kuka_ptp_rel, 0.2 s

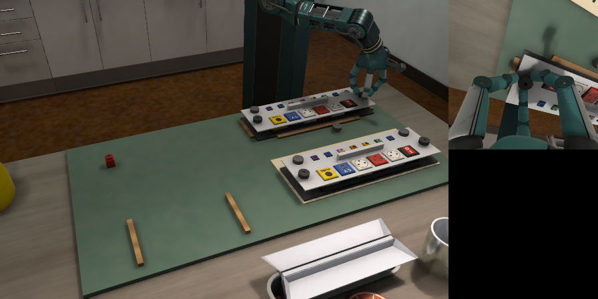R joints -97 13 78 30 -64 128, -18 412 816, 1 0 -100, 79 -61 1, 28, tips 0 -18 150, 21 12 152, -21 12 152. Torso joints 769. Base. Camera 1134 798 1457, -61 -51 -61, -64 77 -1

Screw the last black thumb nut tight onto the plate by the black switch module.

PTP_REL {A1 2.01, A2 4.55, A3 -6.92, A4 6.45, A5 -13.70, A6 -23.80}
GRIP(37.6)
SET_thumb({thumb_x 0.0, thumb_y -4.9, thumb_z 1.6})
SET_index({index_x 1.4, index_y 0.5, index_z -0.1})
SET_middle({middle_x -1.0, middle_y 0.5, middle_z 0.0})
